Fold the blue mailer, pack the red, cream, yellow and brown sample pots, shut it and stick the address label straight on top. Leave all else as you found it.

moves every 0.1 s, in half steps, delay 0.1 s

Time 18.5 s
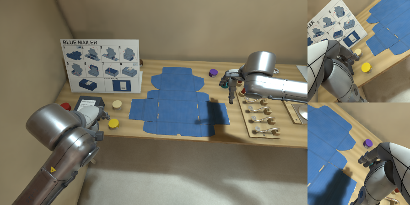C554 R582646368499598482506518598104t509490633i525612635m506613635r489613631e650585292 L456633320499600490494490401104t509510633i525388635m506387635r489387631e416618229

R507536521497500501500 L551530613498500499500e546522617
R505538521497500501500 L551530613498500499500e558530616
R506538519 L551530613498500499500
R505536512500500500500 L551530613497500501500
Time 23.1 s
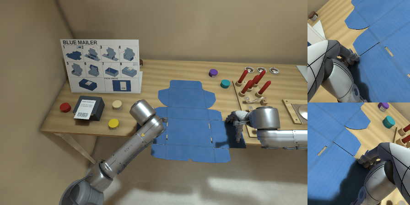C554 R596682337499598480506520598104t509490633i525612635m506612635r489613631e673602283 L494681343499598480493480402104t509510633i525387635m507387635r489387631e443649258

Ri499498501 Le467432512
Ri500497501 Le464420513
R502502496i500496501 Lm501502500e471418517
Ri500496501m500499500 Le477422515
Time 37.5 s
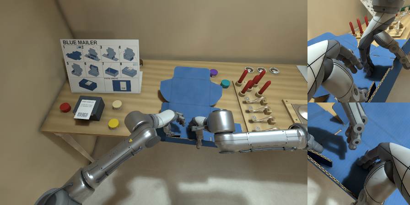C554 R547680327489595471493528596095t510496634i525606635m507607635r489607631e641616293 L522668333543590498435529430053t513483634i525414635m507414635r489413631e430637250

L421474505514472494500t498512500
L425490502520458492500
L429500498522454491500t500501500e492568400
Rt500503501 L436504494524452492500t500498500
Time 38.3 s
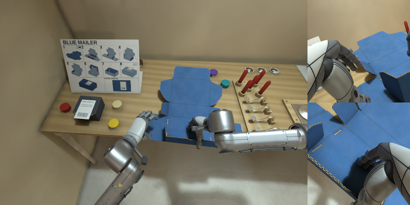C554 R547679327489595471492529596096t510495634i525606635m507608635r489607631e641616293 L495666332535580549488556418065t512490634i525409635m507409635r489409631e438669212

Rm499508501 L460520478518446505500
L462522478518446505500
L462524478518446505500
L465532480517450506500
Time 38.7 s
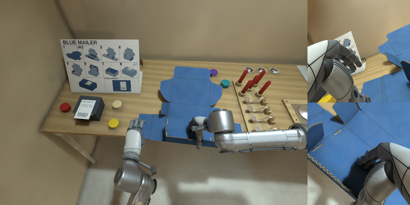C554 R547680327489595470492529595096t510495634i525606635m506608635r489607631e641616293 L484670328510572568518566427065t512490634i525409635m507409635r489409631e470691199

L476556490511462505500e638542466
L487574504505476503500e579520477
Rm499507502 L498560530504488502500e523506507
L507534548e489500535
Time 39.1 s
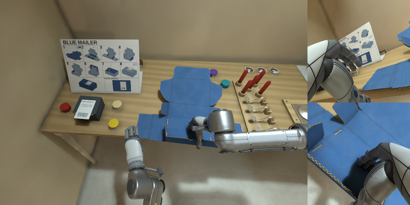C554 R547680327489595470492529595096t510496634i525606635m506608635r489607631e641616293 L480682329495568573530571436065t512490634i525409635m507409635r489409631e488696195

L506514537e485498530
hold
Rm500507502
hold
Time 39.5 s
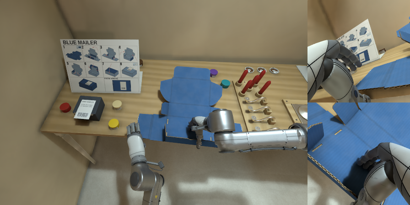C554 R547680327489595470492529595095t510495634i525606635m507607635r489607631e641616293 L481684334494568573530571436065t512490634i525409635m507409635r489409631e486696199

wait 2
L499502502
Rm499507502 L498502504
L498502504
hold
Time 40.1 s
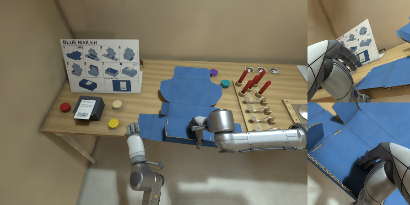C554 R547680327489595470492529595095t510495634i525606635m507607635r489607631e641616293 L481684334495568573530571436065t512490634i525409635m507409635r489409631e486696199

hold
L491470504492496485500
L484442510482492469500
L487440516474496462500
Rm499506503 L496450521472502461500
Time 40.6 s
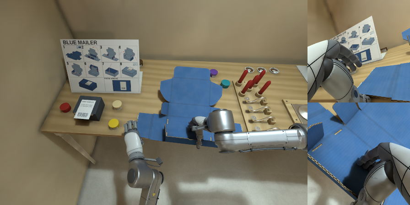C554 R547680327489595470492529595095t510495634i525606635m506607635r489607631e641616293 L479677335503574567542560432066t512491634i525409635m507409635r489409631e476693208

L514456521478506464500t500497500
L532462516487506469500
L555474506502504479500t501494500
L572486494516504490500
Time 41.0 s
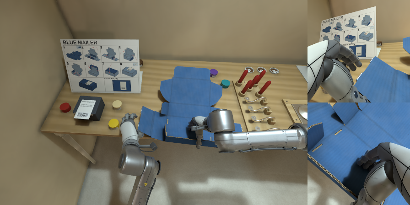C554 R547679327489595471492529596095t510495634i525606635m506607636r489607631e641616293 L486668338527577557552539424065t512490634i525409635m507409635r489409631e473691219

Rm500507502 L569494492521518495500t501496499
L557500497519534494500e467494468
Rm499506501 L547502504518544496500t500499500
L543502504516548495500t500501500
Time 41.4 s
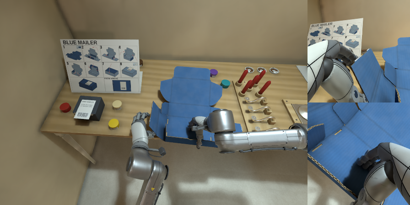C554 R547679327489595471492529596095t510496634i525606635m506607636r489607631e641616293 L499667337542568560536548420061t513486633i525409635m507409635r489409631e469690214

L538504505511548492500t500502500
L533504510505548489500t500502500
Rt500503500 L527506513496548485500t499503500
Rm500506502 L521508515491546482500
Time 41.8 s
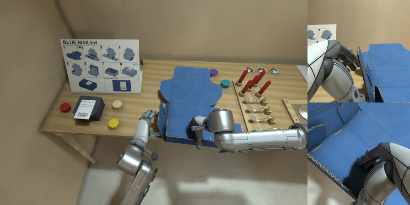C554 R547680327489595470492529595095t510496634i525606635m506607635r489607631e641616293 L507667338563563546512550414062t512487633i525409635m507409635r489409631e446675218

L513506513492534485500t499503501
L509502509494524490500
L514502507495522493500t500500501
L521502506493524492500t500499500i501500500e436336587
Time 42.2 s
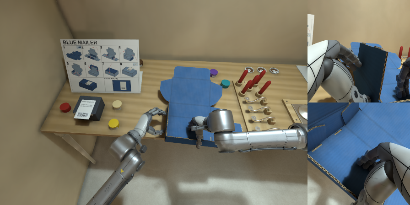C554 R547680327489595471492529595095t510496633i525606635m506607635r489607631e641616293 L511668340578558523493545411066t512491634i524409635m507409635r489409631e429652229

L505504507t500499500i501501500e449340579
Rt500502501 L495502506496502498500t500494500i500503500m500502500e481422538
Lt500491499i500505500m500503499e494480508
Rm501507502 Lt500500499i500499500m500499500
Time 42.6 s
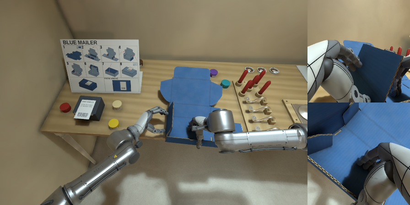C554 R547680327489595471493529596096t510495633i525606635m506606635r489607631e641616293 L511668341582555517489543410062t512488634i525410635m507410635r489409631e422630238

Lm500498500
Lt499505500i500497500
Rt501504501
Rm502507503 L498502521492496498500t500503500i501496500m500498500r500498500e511524505
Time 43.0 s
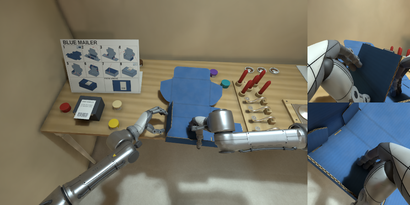C554 R547680327490595470493529595096t509494634i525606635m506607635r489607631e641616293 L511668340581556516489542410064t512489634i524409635m507409635r489409631e422630238

L481506555478486491500t499505500i501492500m500495500r500494500e533580501
Rt501504501 L465512579468478488500t499508500i501488500m500492500r500491500
L456518592465476489500t498510500i500485499m500490500r500490500
Rm502508502 L459518600466480492500t499509500i500488499m500492500r500492500
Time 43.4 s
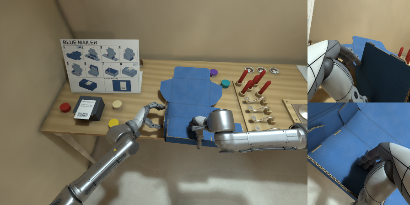C554 R547680327490595471493529596095t510495634i525606635m506606636r489607631e641616293 L506670353583553516502526403079t511496634i525399635m507402635r489401631e429642243

Rt501504501 L465524601470490496500i500497500m500495500e544496582
L471524602474502503500i500503501e561498596
L486522598474516507500e584490618
L502514580476524508500
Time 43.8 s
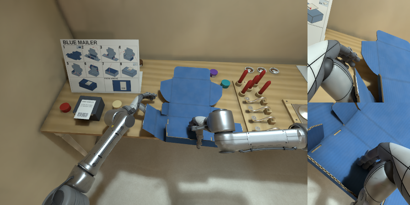C554 R547680327490595471493529596095t510495634i525606635m506606636r489607631e641616293 L499676376584554502502501400092t510503634i525394635m507396635r489395631e443641264

L508504542486516506500i500501500
Rm502509501
Rm501510501
Rm501510501
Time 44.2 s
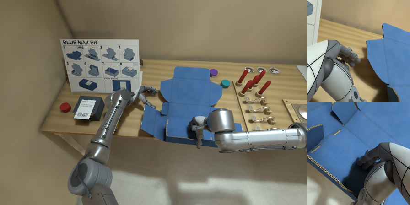C554 R547680327490595471493529596094t510496634i525606635m507606635r489607631e641616293 L500677381583555492494495400091t510503634i525395635m507396635r489395631e450639272

L501500503
hold
Rm502509501 L506502501501506498500
L525508499506524492500
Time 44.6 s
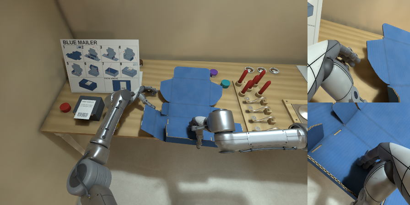C554 R547680327490595470493529595095t510496634i525606635m506607635r489607631e641616293 L500677381583555491493495400091t510503634i525395635m507396635r489395631e451639273

L543510490513540487500
Rt500503500 L542504470521544486500
Rm502509502 L529494452520538488500
L517486439513526488500
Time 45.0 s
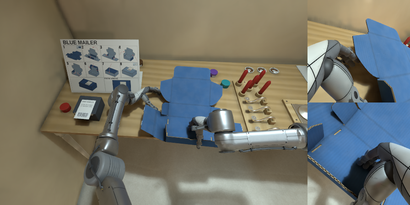C554 R547680327489595470493529595094t510496634i525606635m507606635r489607631e641616293 L507677376583550476468508406091t510503634i525395635m507396635r489395631e461641279

L515484436500520491500
Rm502510502 L517488444479518494500i500501500
Rm502510502 L525492454462516495500
Rt500501501 L525498459456512494500t500499500e504488511
